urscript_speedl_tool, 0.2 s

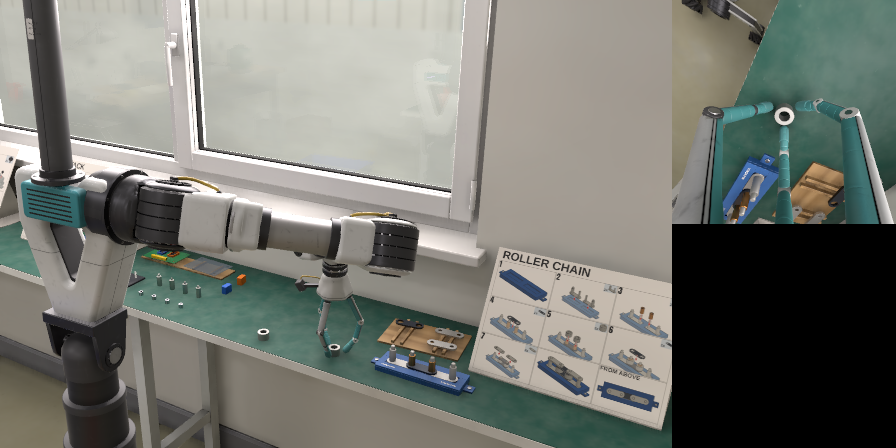R 3 876 1466, 0 100 0, 50 0 87, 40, tips 0 -26 199, 23 13 200, -23 13 199. Base. Camera 893, 0 35 94, 100 -1 0

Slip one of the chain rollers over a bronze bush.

speedl(in_tool([0.000, 0.000, 0.000, 0.00, 0.00, 0.00]), a=5)
rq_move(210)
set_thumb([0.000, 0.020, 0.000])
set_index([-0.027, -0.016, 0.000])
set_middle([0.020, -0.012, -0.001])
set_base([0.000, 0.000, 0.00])
